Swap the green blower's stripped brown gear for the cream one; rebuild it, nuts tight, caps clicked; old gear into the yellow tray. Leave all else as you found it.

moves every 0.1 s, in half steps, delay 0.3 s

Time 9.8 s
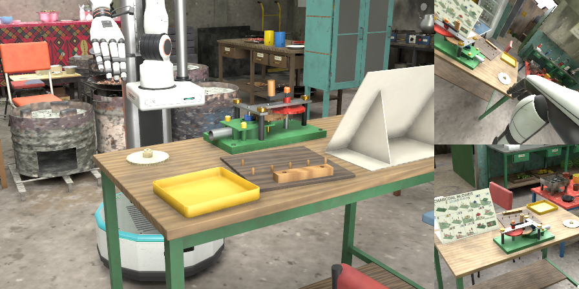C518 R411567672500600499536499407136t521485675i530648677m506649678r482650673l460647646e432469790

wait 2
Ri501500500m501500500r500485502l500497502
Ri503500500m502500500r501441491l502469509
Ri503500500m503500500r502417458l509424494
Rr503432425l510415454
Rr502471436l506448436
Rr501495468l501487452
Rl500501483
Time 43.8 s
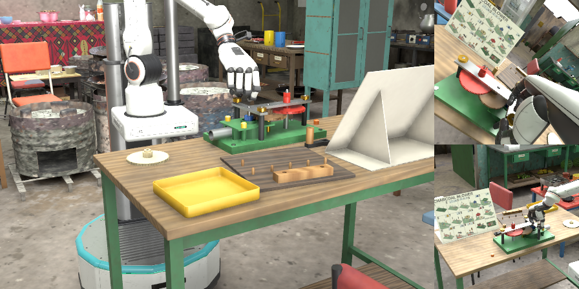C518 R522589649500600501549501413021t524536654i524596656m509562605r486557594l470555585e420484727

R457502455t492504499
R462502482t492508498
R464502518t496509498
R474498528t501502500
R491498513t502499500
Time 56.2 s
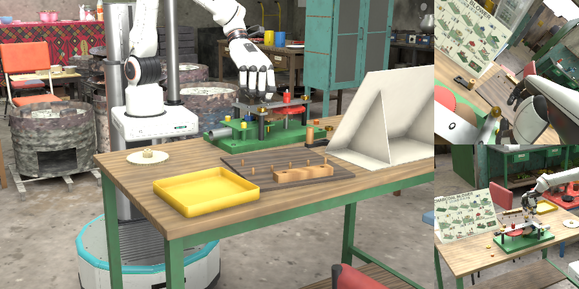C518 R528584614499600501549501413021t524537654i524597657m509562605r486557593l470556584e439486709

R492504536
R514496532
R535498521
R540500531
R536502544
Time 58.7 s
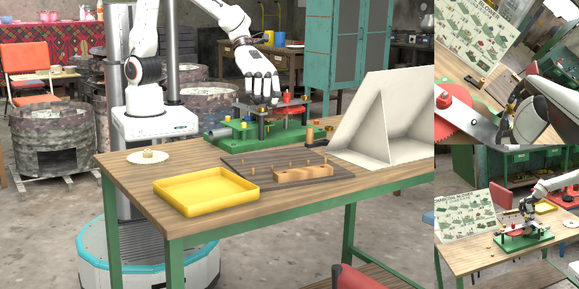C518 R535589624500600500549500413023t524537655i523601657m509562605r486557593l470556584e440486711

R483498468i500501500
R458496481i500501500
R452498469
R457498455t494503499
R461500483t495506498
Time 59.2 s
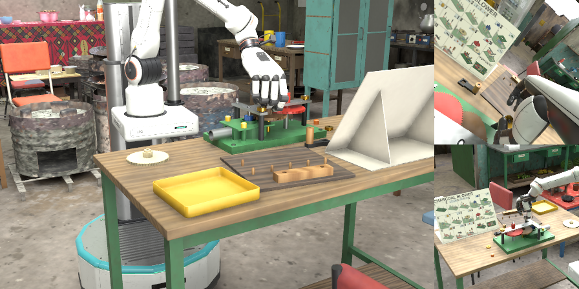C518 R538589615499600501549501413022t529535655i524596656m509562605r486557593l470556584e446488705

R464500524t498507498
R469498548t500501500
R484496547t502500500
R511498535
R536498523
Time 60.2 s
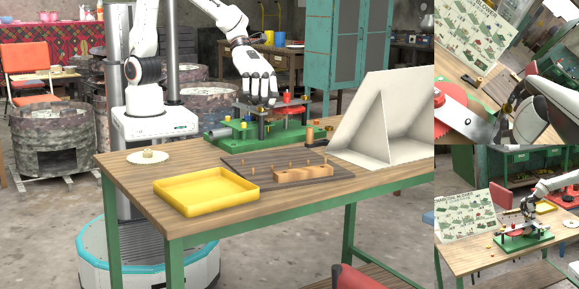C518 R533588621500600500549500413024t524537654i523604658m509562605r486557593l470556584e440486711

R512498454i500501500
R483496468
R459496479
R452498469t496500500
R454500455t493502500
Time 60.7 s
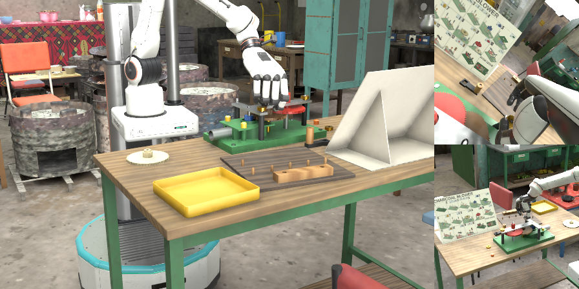C518 R539589615499600501549502413021t525537654i524596656m509562605r486557593l470556584e446488705

R460500482t494506499
R464502524t497507498
R471498549t500501500
R484496547t502500500
R511498532t502499500
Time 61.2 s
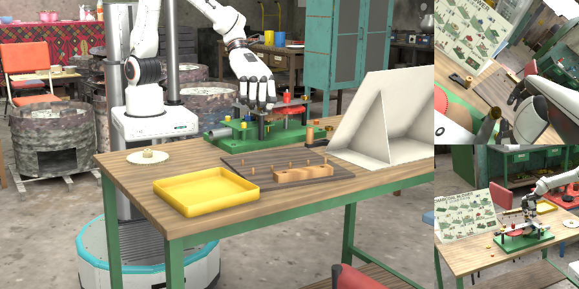C518 R528589610500600501549501413022t522536655i524597656m509562605r486557593l470556584e443487705

R536498520
R541500532
R537502545
R535504518i501493499
R532506477i501490498
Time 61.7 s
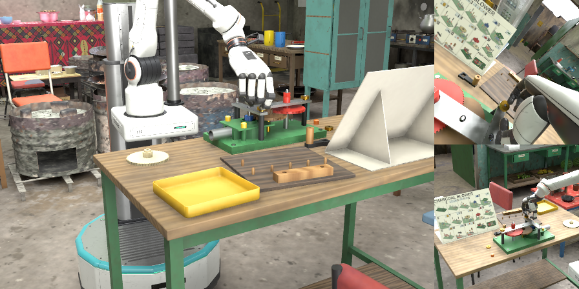C518 R531589619500600500549500413023t524537654i523601657m509562605r486557593l470556584e439485710

R525500455i500497499
R510498457i500501500
R483496468
R459496479
R453498468t497501500
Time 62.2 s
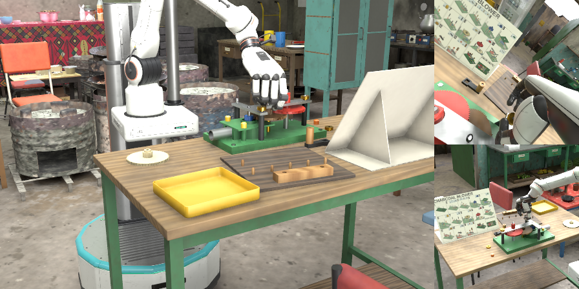C518 R539589617499600501549501413021t524536654i524595656m509562605r486557593l470556584e445487706

R457500455t494503500
R461500483t495507499
R466502523
R476498529t501501499
Rt501499500
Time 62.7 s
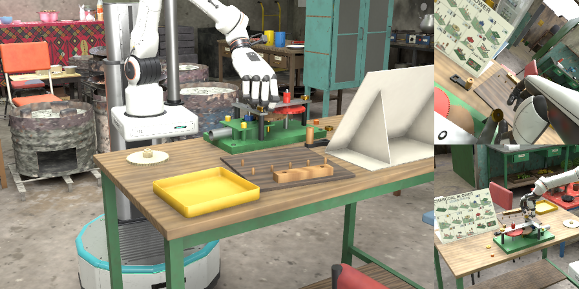C518 R530589609500600501549501413024t523534655i524597656m509562605r486557593l470556584e444487705

R496498502t501499500
hold
R496498504
R494498521
R494496536
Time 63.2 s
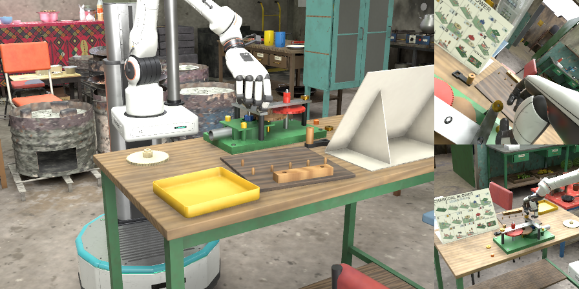C518 R527589613500600500549501413021t523536655i524597656m509562605r486557593l470556584e440486708

R514494532
R535498521
R541500532
R536502544
R533502517i501493498
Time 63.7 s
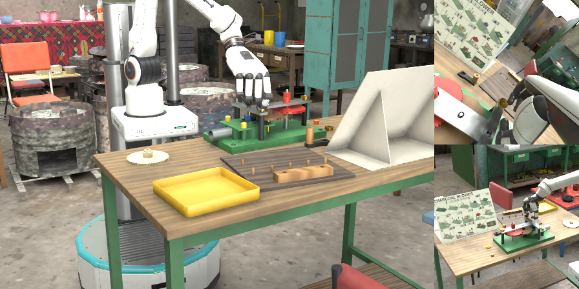C518 R528589619500600500549500413023t524536654i523599657m509562605r486557593l470556584e438485711

R532504477i501490498
R526500454i500498500
R511500456
R482498470i500502500
R459496479i500501500
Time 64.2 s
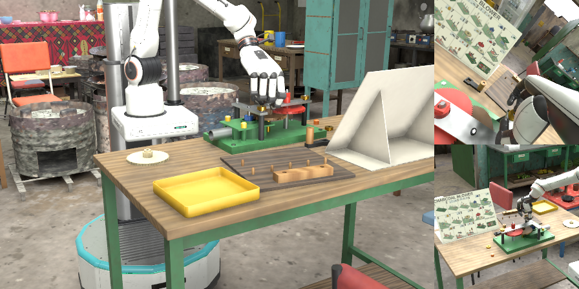C518 R538589620499600501549501413021t524536654i524595656m509562605r486557593l470556584e443487708

R453498468
R460500455t496504499
R464500486t498506499
R464500527t500505499
R469496548t501501500
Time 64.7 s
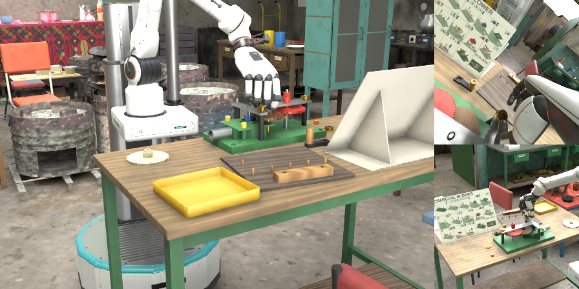C518 R532589611499600501549501413026t524531656i524597656m509562605r486557593l470556584e444487705

R484496547
R513498533t501499500
R535500521t500499500
R540502531
R534502545
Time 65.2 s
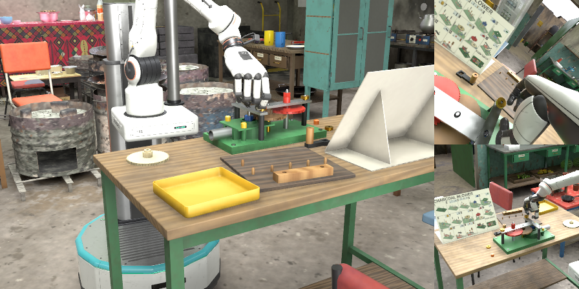C518 R526589618500600500549500413021t524537655i524597656m509562605r486557593l470556584e438485711

R530502517i501493499
R526504478i501492498
R504502463i500498499
R478504471t500503500i500497500
R470502483t500504500i500496501
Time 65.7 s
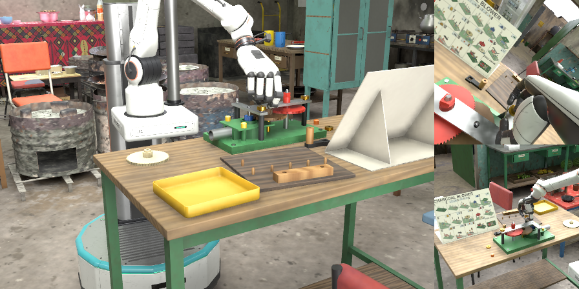C518 R537589622499600500549501413022t524536655i524596656m509562605r486557593l470556584e441486710

R478502491t501504500
Rt501503500i501495500
R496498499t501503500i501494500
hold
Rt500498500i500499499
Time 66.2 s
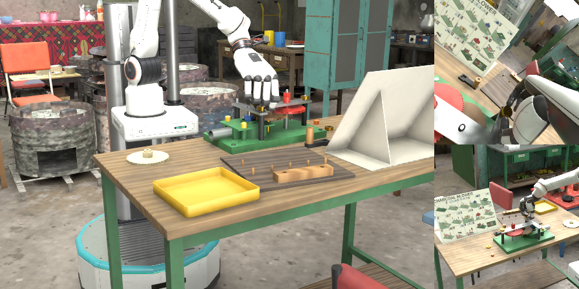C518 R533590616499600501549501413015t524540655i524592657m509562605r486557593l470556584e442487707

Rt499501499i500497498m500500499r500500499l501500499
Rt500504498i501494497m500500496r500500496l501500496
Rt500506498i501493497m500500495
Rt501503499i501495498m500500495r500500496l501501496
R497494503t500503499m500500495r500500496l501501496
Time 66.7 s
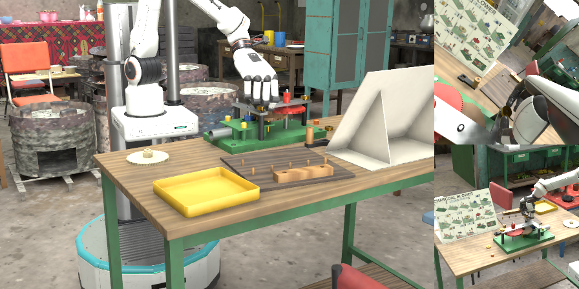C518 R533590616499600501549501413013t524541654i525589657m509562605r486557593l470556584e442487707

R497478503t500505499i501494498m500500496r500500496
R500464503i501493498m500500496r500501496l500501497
R520464510t500506498i501492497m500500496r500501496l500501497
R542476519t501507498i501492497m500500496r499501496l500501497
R568492530t501508498m500500496r499501497l500501497
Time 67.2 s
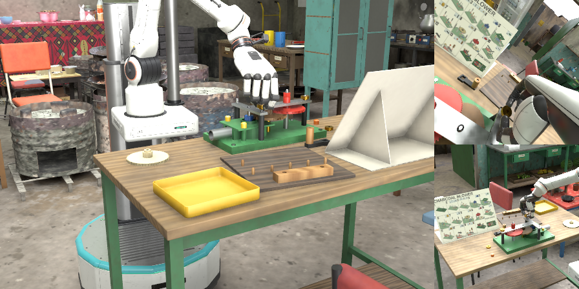C518 R533588616500600501549501413011t524542654i525588657m509562596r486557586l470557577e442486708

R585506540m500501497r499502498
R594516543m500502498r500502498l500501498
R597518543m500502498l500501499
R595522544r500502499
R592524544
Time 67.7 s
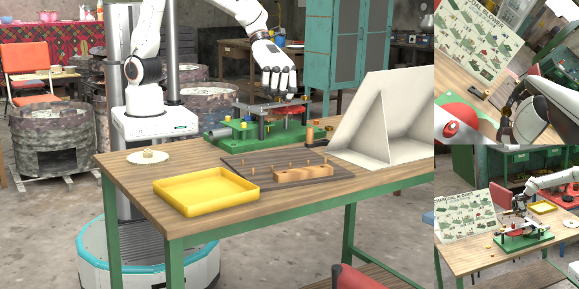C518 R550585624499600501549501413011t525543655i525587657m509563590r486559581l469559573e448488707

R595528544
R594528543
R592532541
R591534540498500496500
R589538542
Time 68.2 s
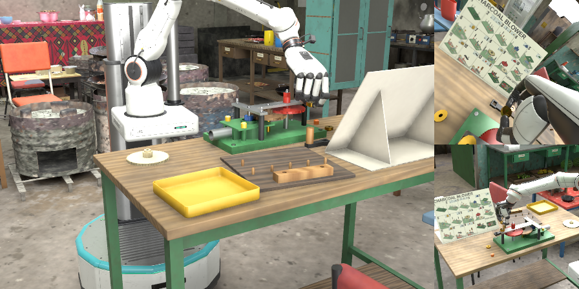C518 R577592635498600501549502413012t525543655i525587657m509564589r486561580l469559572e465496703

R589540542
R587548539
R582554538
R565560530
R546558521
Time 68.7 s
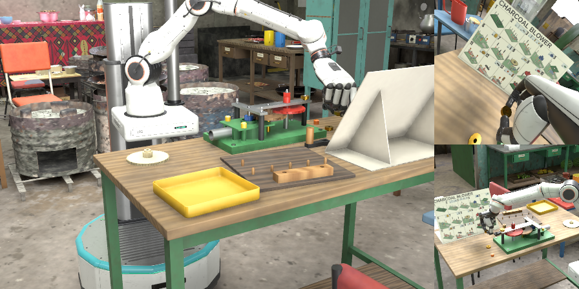C518 R602603646499600501549501413012t525543655i525587657m509564589r486561580l469559572e485509703

R523550510
R506534503
R499516499
R497502500
hold
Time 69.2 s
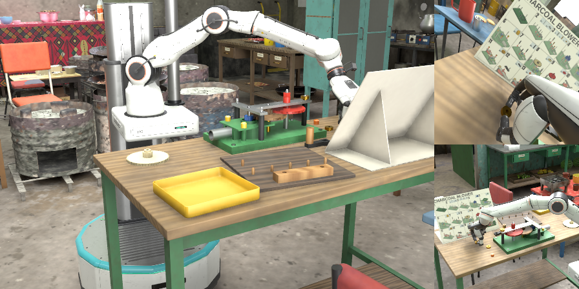C518 R616619652499600501549501413012t525543655i525587657m509564589r486561580l469559572e499526704

hold
R497502500t500504499i501496499
Rt500500501i500499500
Rt500499500i500501500
R496500502t500499500i500502500
R496498502t500498499i500503500
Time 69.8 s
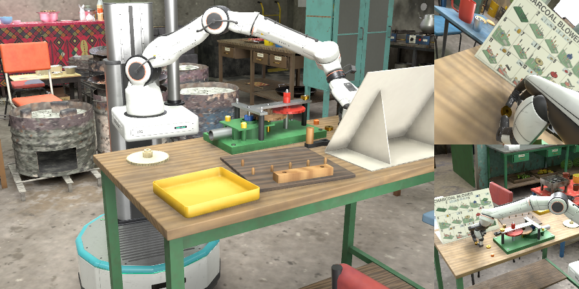C518 R616620652500600500549500413012t525542655i525587657m509564589r486561580l469559572e499526703

R497492500t500497499i499503500
R497476500t499493500i498509500m500498506r500499502l501498504
R492454500t499496500i499508500m500497510r500497509l500498504
R473438505500494500500t499499500i499505500m500497511r500499507l501497508
R454434509500488500500t500501500m500500509r500499504l500499505
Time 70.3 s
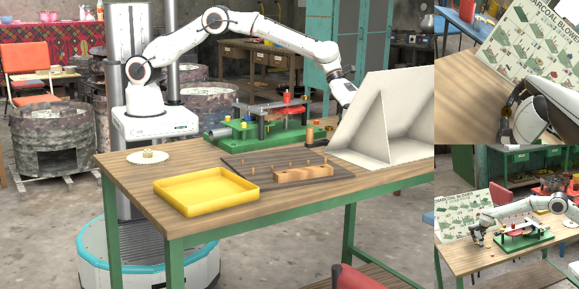C518 R616620652500600501549500413016t525539654i525590656m509564589r486561580l469559572e499526703

R438428511500484500500i500499500m500501506r500500503l500500504
R428426513500482500500m500501504l500500502
R424426514501482501500r500500503l501500502
R421428515501482501500r500500503l501500502
R421432515500482503500l501500502
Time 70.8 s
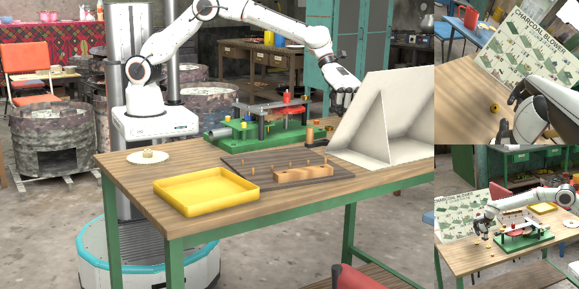C518 R607605654501600500556500417022t524536655i524597657m509562603r486558588l469556581e488512705

R421434515502482504500r500499502
R424440514503484503500r500499502l500499501
R428450513503486503500
R441470511503488503500
R458488507501490501500
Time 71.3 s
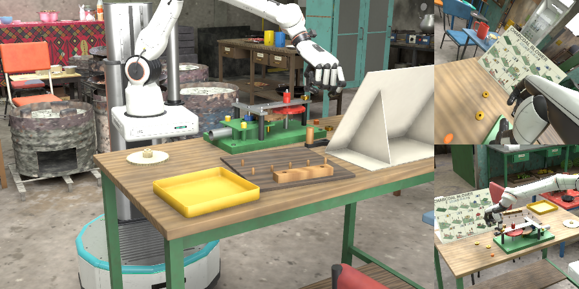C518 R587586658501600499569499428022t524536655i524597657m509562605r486558592l470556584e465494710

R478498504
hold
hold
hold
R490506491
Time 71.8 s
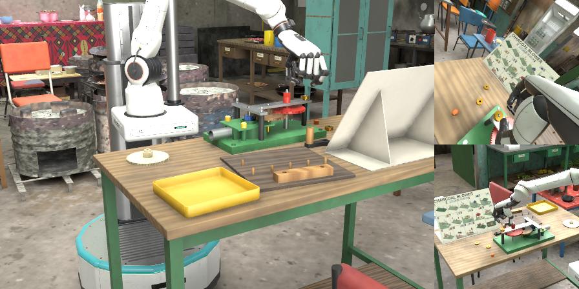C518 R574579660501600500576499435022t524536655i524597657m509562605r486557594l469555584e451488713

R484516482501500501500
R481524477
R482530478
R487532485499500501500
R491532498
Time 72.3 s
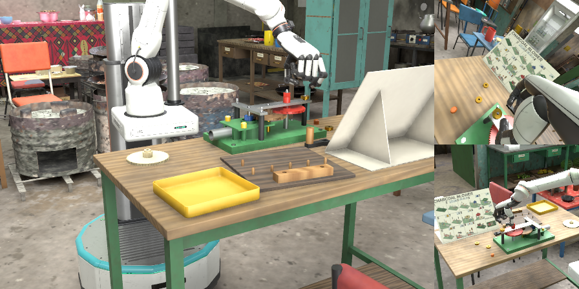C518 R572581658500600500576500435022t524536655i524597657m509562605r486557594l469555584e451488713

R485518516
R480506531
R501496534
R525498534
R527498544
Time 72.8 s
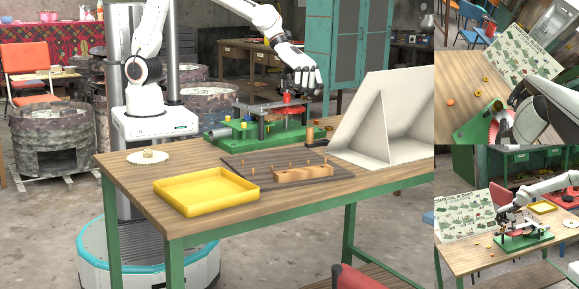C518 R568589656499600501576501435022t524536655i524597657m509562605r486557594l469555584e452488712

R518500554
R524504527i501494498
R538504491i502490497
R541500464i501497499
R527498459i500500501
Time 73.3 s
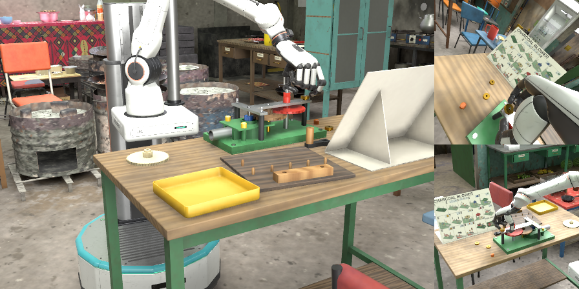C518 R573588666500600500576500435026t524536655i523604658m509562605r486557594l469555584e452488714

R494498465
R469496469
R467498456i500501500
R475500444t494503499
R468500470t495507499
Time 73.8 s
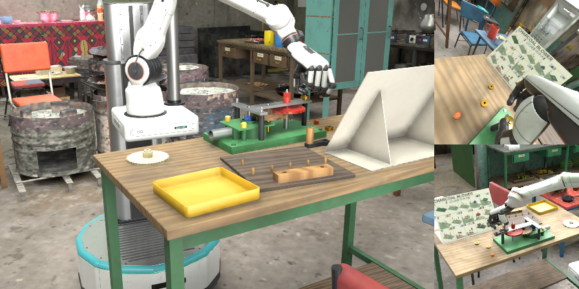C518 R580589660498600501576502435022t527535655i524596657m509562605r486557594l469555584e460491711

R456502509t496509498
R456496536t500502500
R469496540
R500498535t502498500
R527500533t501499500
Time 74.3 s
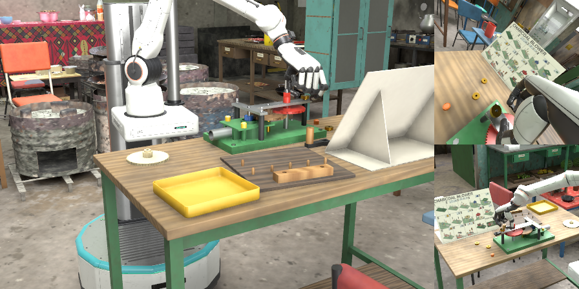C518 R571589654499600500576501435021t522537655i524597657m509562605r486557594l469555584e454489711

R527500544
R518502554i500497499
R524502527i501494499
R536504490i501490498
R539500463i500497499
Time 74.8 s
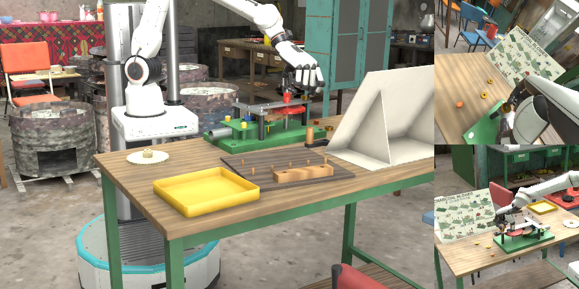C518 R572589664500600500576500435024t524536655i523602658m509562605r486557594l469555584e452488714

R527500459i500500499
R496498466i500501500
R469496469
R466496455
R475500444t494504499
